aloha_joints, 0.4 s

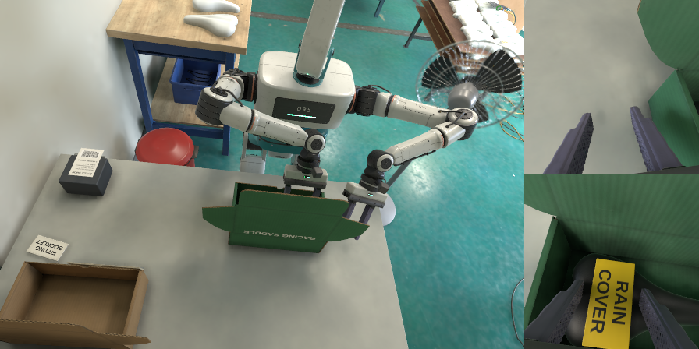R joints 119 11 -105 110 -97 77 101, 462 4 881, 50 -1 -86, -2 -100 0, 76. L joints 122 57 -122 130 -118 54 89, 502 180 863, 62 -20 -76, -1 -97 25, 51. Torso joints 216. Base. Camera 952 -206 1781, -58 8 -81, -3 99 12
[2.121, 1.001, -2.123, 2.276, -2.063, 0.936, 1.553, 0.40, 2.072, 0.197, -1.831, 1.924, -1.685, 1.341, 1.760, 0.59, 0.216, 0.000, 0.000, 0.000]

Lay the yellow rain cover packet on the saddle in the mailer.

[2.123, 0.999, -2.122, 2.275, -2.058, 0.938, 1.552, 0.40, 2.148, 0.325, -1.803, 1.975, -1.628, 1.354, 1.660, 0.59, 0.215, 0.000, 0.000, 0.000]
